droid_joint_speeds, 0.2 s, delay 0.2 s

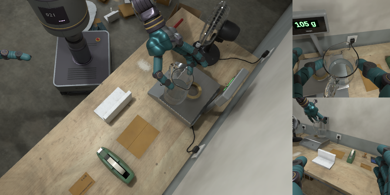R joints 33 41 12 115 77 57 -78, 703 -73 366, 41 90 -16, 91 -38 16, 202, tips 0 -119 232, 37 116 235, 0 116 235, -37 116 235. L joints -19 38 -66 112 145 20 -42, 747 671 369, 64 44 -63, 57 -82 1, 90, tips 0 59 232, 37 -124 232, 0 -59 234, -37 -124 232. Torso joints 245. Camera 1146 441 1166, -36 8 -93, 8 100 6

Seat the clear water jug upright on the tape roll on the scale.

[0.00, 0.00, 0.00, 0.00, 0.00, 0.00, 0.00, 0.00, 0.000, 0.000, 0.000, 0.000, 0.000, 0.000, 0.000, 0.000, 0.000, 0.000, 0.000, 0.000, 0.00, 0.00, 0.00, 0.00, 0.00, 0.00, 0.00, 0.63, 0.000, 0.000, 0.000, 0.000, 0.000, 0.000, 0.000, 0.000, 0.000, 0.000, 0.000, 0.000, 0.000]
